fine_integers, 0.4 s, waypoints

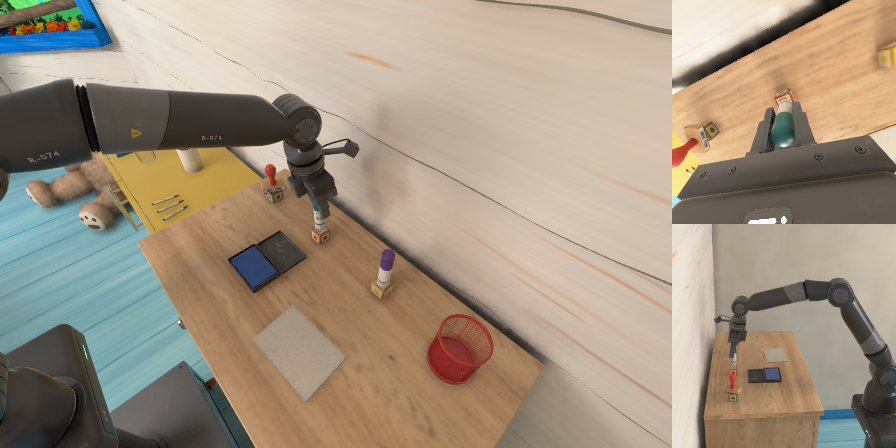R 713 -102 101, 17 -3 -98, -16 -99 1, 24. Camera 413 -493 569, 46 52 -73, 74 -67 -1
71310,-10233,10148,31007,-2420,2710,2394

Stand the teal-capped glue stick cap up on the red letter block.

71364,-10073,8733,31030,-2517,2727,1905
